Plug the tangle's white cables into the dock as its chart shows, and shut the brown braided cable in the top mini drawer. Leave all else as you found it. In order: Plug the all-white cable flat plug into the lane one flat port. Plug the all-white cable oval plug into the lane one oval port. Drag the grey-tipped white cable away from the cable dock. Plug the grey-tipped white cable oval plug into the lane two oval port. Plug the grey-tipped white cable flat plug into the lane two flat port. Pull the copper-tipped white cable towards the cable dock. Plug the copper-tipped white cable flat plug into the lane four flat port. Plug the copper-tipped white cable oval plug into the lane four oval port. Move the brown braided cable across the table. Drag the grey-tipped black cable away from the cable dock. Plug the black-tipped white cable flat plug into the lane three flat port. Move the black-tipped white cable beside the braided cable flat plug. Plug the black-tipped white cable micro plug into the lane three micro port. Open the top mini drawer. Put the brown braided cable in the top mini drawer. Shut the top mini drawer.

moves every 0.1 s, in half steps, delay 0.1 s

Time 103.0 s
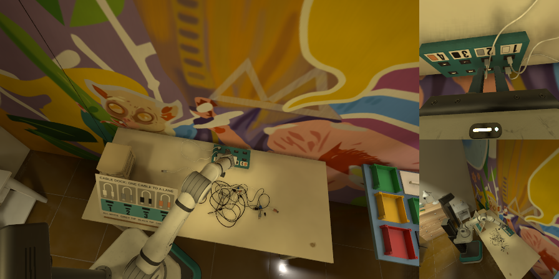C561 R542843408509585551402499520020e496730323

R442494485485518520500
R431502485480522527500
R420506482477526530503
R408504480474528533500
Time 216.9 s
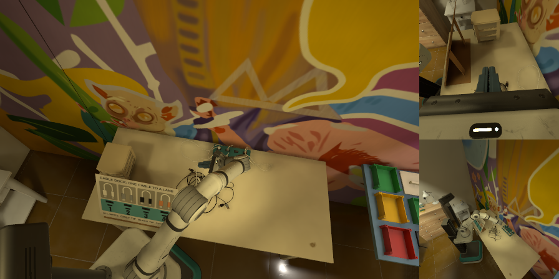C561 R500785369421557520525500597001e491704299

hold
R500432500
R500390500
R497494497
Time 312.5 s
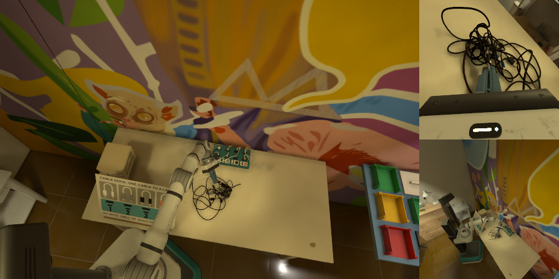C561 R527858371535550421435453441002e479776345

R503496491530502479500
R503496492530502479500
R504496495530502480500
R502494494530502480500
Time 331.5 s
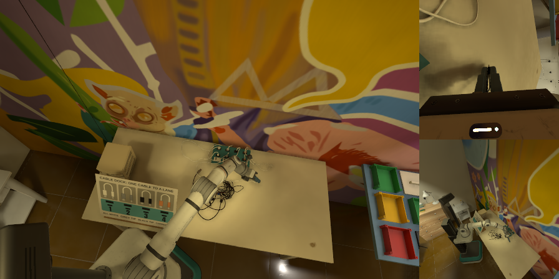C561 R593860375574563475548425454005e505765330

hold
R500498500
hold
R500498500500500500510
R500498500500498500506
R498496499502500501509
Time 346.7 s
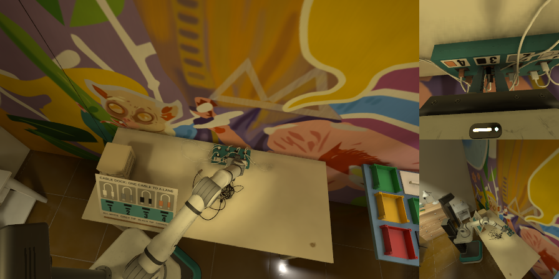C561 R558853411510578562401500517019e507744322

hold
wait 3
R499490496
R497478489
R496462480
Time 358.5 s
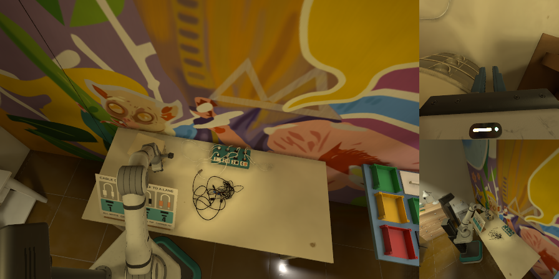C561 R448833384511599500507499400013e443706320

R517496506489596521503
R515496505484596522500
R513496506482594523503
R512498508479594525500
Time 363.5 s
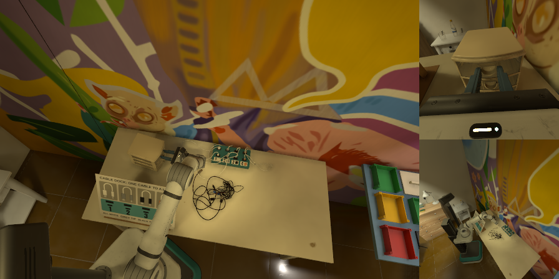C561 R447833406408524530531500595030e480743338

R538500487
R546500484
R553500482
R557500481
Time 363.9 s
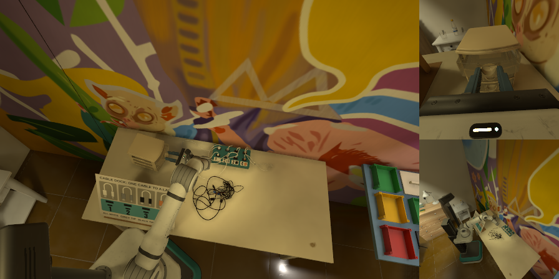C561 R455833404408524530531500595030e485743336

R559500480
R559500480
R553500482
R545500485
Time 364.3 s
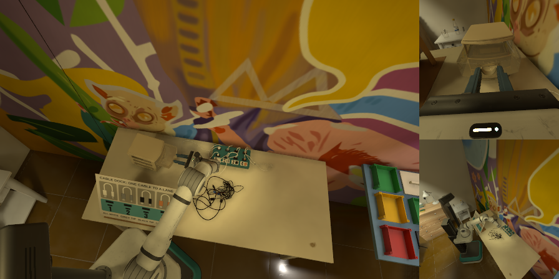C561 R467833399408524530531500595030e493745333

R531500489
R519500494
R509500499
hold
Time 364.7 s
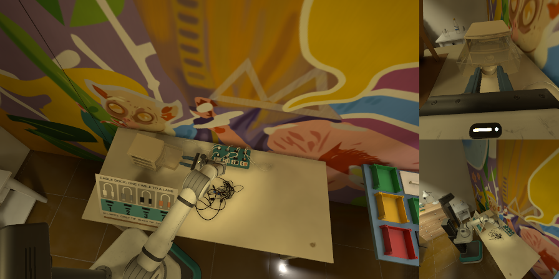C561 R475833397408524530531500595030e497746331

R500500500
hold
R500500500500500500512
hold
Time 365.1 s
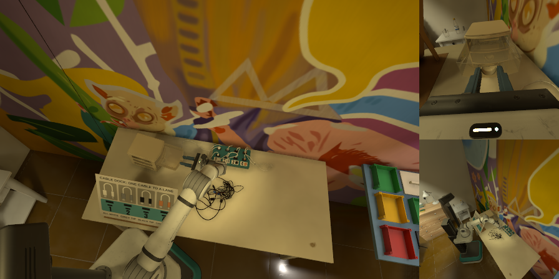C561 R475833397408524530531500595030e497746330

hold
hold
hold
hold
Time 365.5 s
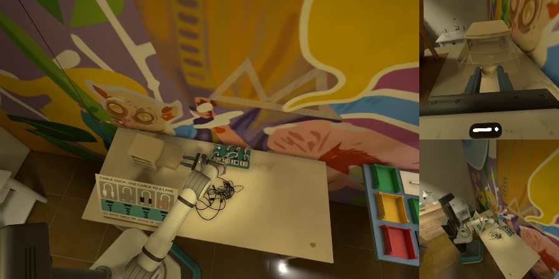C561 R475833397408524530531500595035e497746330

hold
hold
R507494498
R515488494
R522476491501498496500
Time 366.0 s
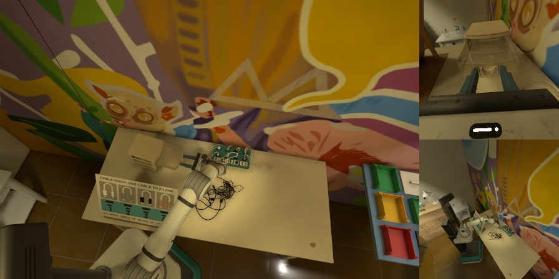C561 R476832397408524530531500595042e497746330

R528468491505496491500
R535466489509488480500
R540472486515476469497
R546484484522464454500
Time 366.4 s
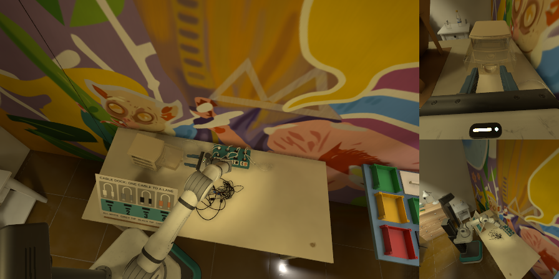C561 R483826394409533525524492597042e499741327

R553500482523454442500
R557508481525446437496
R561512482523440436496
R565512482518436439500
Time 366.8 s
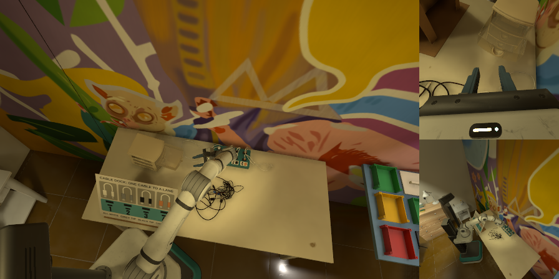C561 R495826390425566504481472594035e496734325

R567510482515432442500
R567512482512428445500
R566516480507426448495
R561522480499422453500
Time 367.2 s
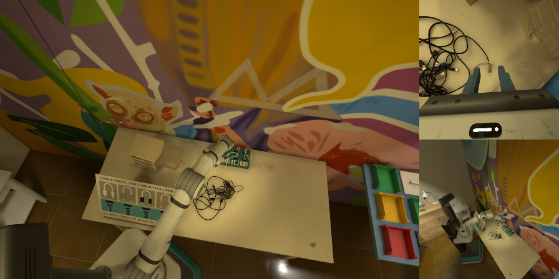C561 R509829387462591484428482567031e491730326

R558528479493420458500
R556534479487418462500
R552534477482418466496
R551534481476416471500
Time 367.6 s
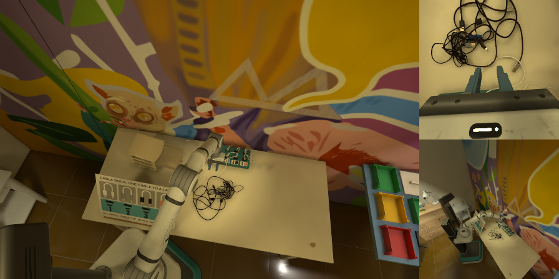C561 R522834382506595469402511514026e484729329

R548534482472416476500
R543536485469416479500
R536538487466418482496
R526540492462418487500
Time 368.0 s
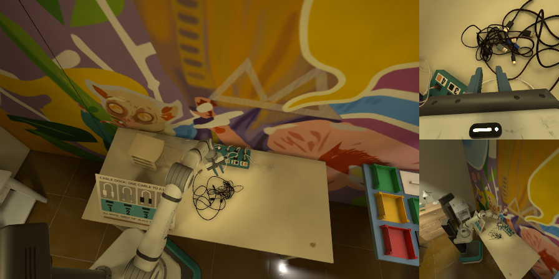C561 R533842379543583465416523451022e480732333

R518542497461420489500
R509540499465428492500
R504536501470440496500
R501526503478458497500
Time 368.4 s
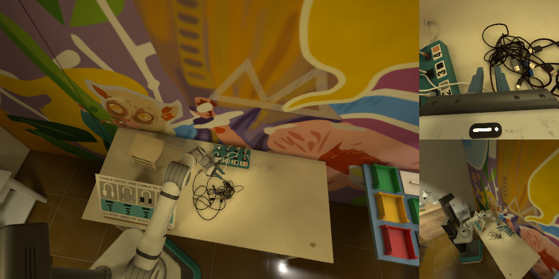C561 R536850379566571475457508410022e477736337

R500518500486474497500
R500508500492486499500
hold
hold
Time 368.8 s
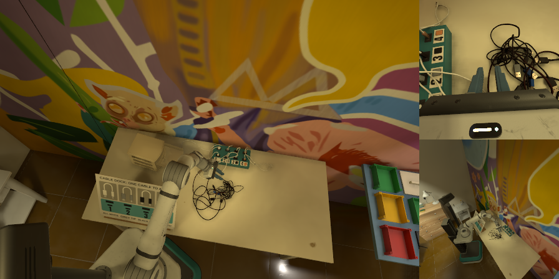C561 R537853379570568481474500403022e476738338

R500506500500504500500
R501516503500506500500
R503526503500506500500
R503532503500506500500
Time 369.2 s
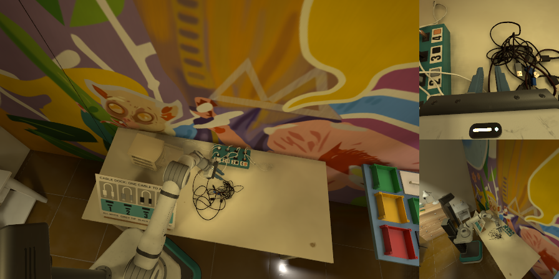C561 R537855380570568478471499404022e476740339

R503526503
R500518500500502500500
hold
R501502498
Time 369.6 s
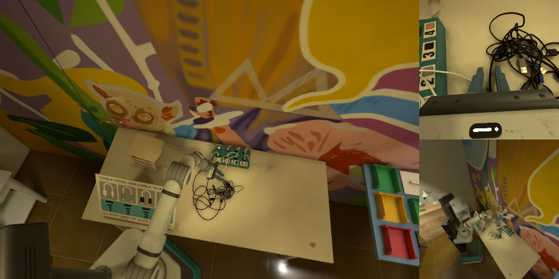C561 R537860380569568477469499405022e477746341

hold
R500500500
hold
R498504499
R500508500
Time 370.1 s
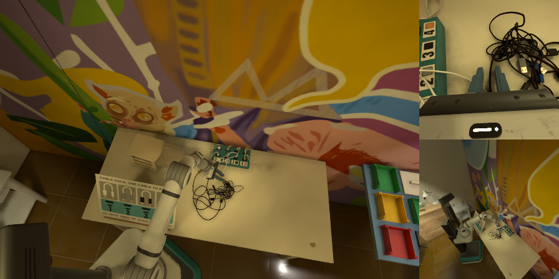C561 R537861380569568477469499405022e477746341

R500510500
R500508500
R500500500
hold
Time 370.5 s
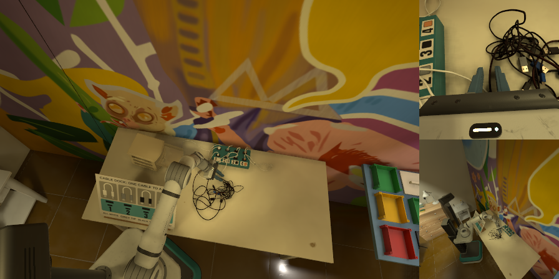C561 R537862380570568477469500405022e477747341

hold
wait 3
R500500500502500501478
R500502500
R500502500500500500500
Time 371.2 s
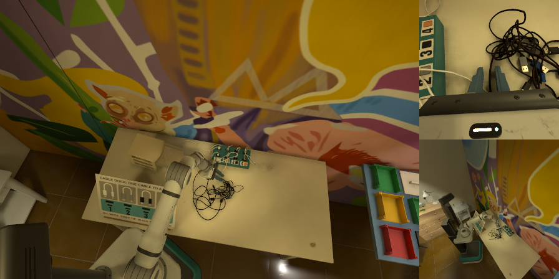C561 R537862380569568477469500405022e477747341

hold
hold
hold
hold
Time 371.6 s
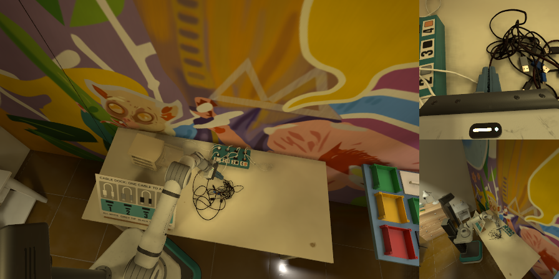C561 R537862380570568477469500405002e477747341

hold
R504492499500500500500
R512478502499498497500
R525456508499496496500
R535440508498494493500
R547422505499490491500
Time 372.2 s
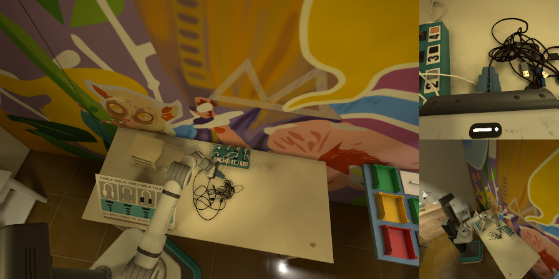C561 R540857381571567478470500405002e478745340

R552412501499488489500
R556406496499490489500
R554404489497490489500
R546402484497488489500
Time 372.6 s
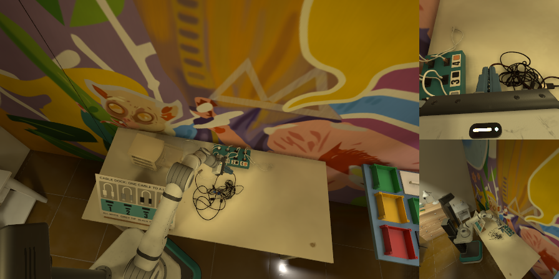C561 R551839381577562483477501403002e481734334

R533400477497488489500
R518398472497490489500
R509396467497490489500
R501396465499490489500
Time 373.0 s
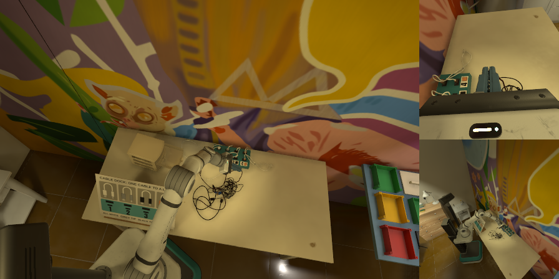C561 R559817377583555489486501401002e481719324

R496396463499490489500
R495396465497490489500
R495398465497490489500
R496410467499492491500
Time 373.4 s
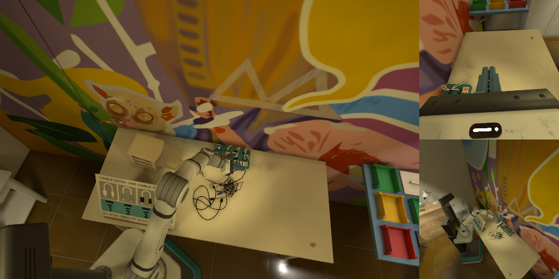C561 R558794369588548496495501400001e475703310

R496426473498492493500
R499448483497494495500
R499468489499498496500
R499484496
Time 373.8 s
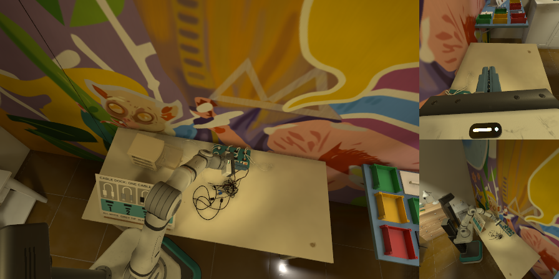C561 R558778363590543501501500400001e470694299

hold
hold
hold
hold
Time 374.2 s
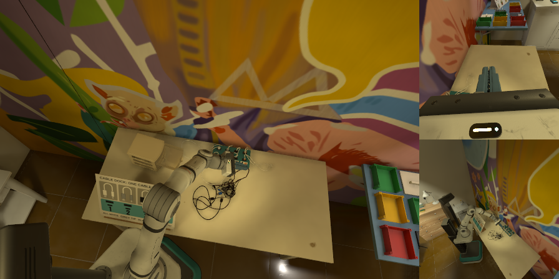C561 R558776363591542501501500400001e470693298

hold
hold
hold
R499488496500498500500
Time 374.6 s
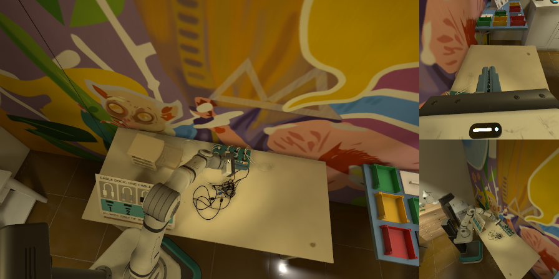C561 R558776363591542501501500400001e470693298

R500474494501496498500
R500452487500494494500
R499434485501490490500
R498416480502488488500
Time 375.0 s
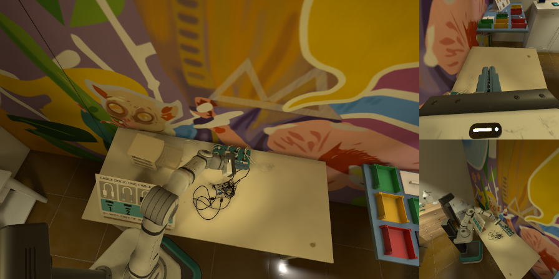C561 R558771362592540503503500400001e468691294

R499404477503488486500
R499398477503486486500
R497396476503486486500
R497396476501486485500
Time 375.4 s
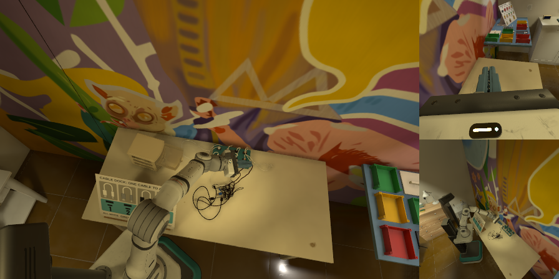C561 R558751357594531513513501401001e462684281

R499400477501486485500
R500410481502488488500
R497424484501490490500
R497446489501494492500
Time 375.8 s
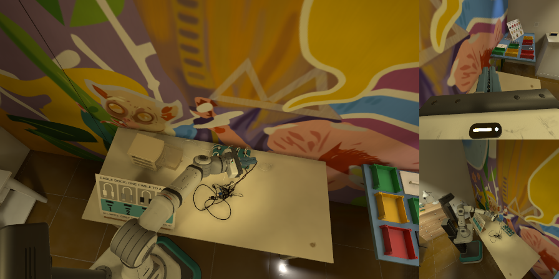C561 R557729352595522523523500403001e455680267

R501468492502496494500
R501486498
hold
R500498500
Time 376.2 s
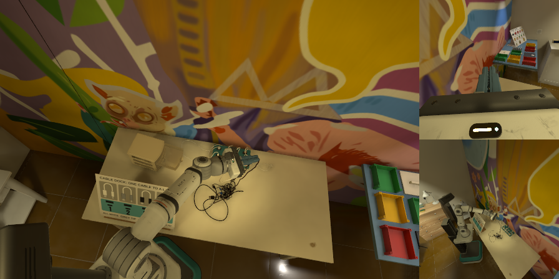C561 R557721350595518526527500404001e452679262

hold
hold
hold
hold
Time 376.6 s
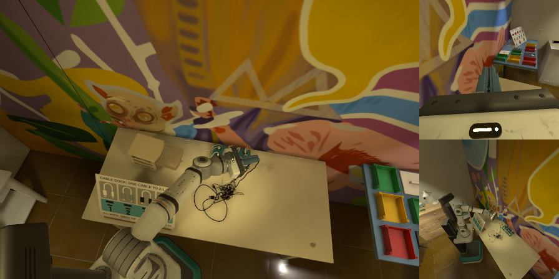C561 R557721350595517526527500404001e452679262

hold
hold
hold
hold
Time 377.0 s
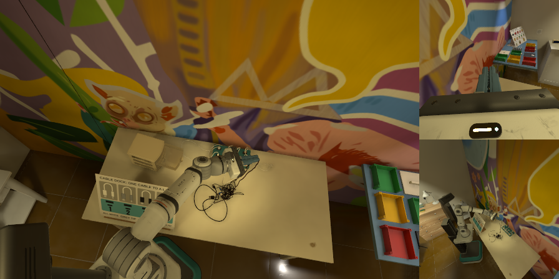C561 R557721350595517526527500404001e452679262

hold
hold
R503486497501498498500
R508470490501498496500
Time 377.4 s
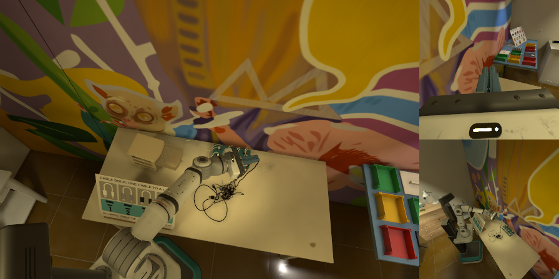C561 R557721350595517526527500404001e452679262

R515448482502496494500
R522430478503496491500
R525420475503496491500
R525424475503496491500
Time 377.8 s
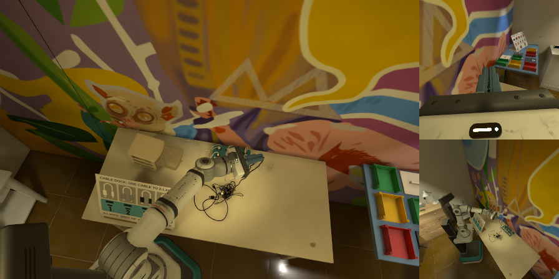C561 R560711347595513529529500404002e450679258

R517440480503496492500
R510462489500498494500
R506482496
R503494499
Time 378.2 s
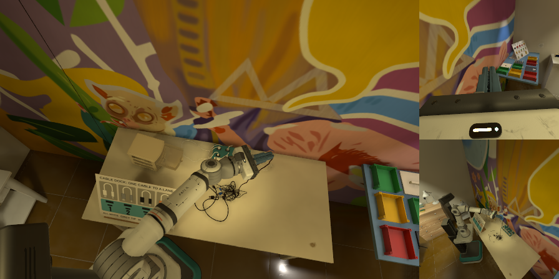C561 R564698343595507531532500405002e448678255

hold
hold
hold
hold
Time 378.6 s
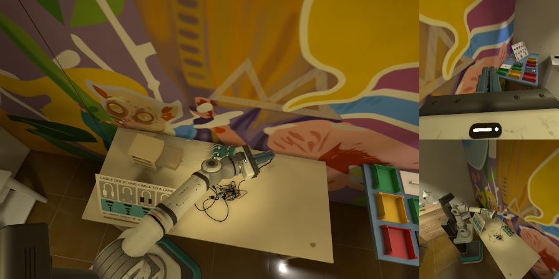C561 R565697343595507531531500405002e448678255

hold
hold
hold
hold
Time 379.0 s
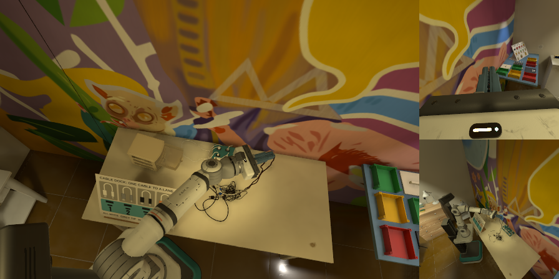C561 R565697343595507531531500405002e448678255

hold
hold
hold
hold
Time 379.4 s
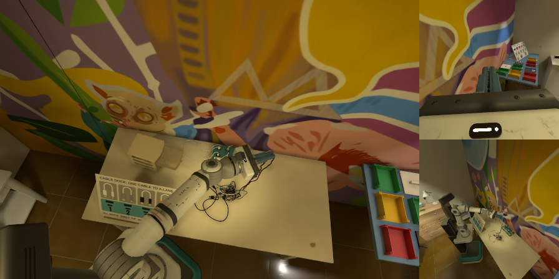C561 R565697343595507531531500405002e448678255

hold
hold
hold
hold
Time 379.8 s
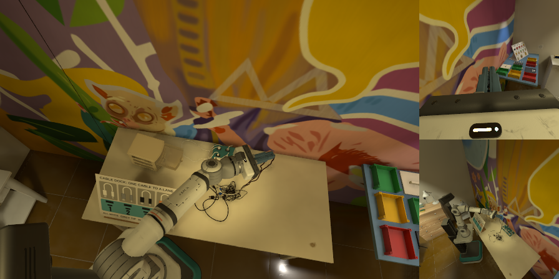C561 R565697343595507531531500405002e448678255

R505488497501498498500
R511470493501498496500
R519446487504498495500
R527426484504498493500
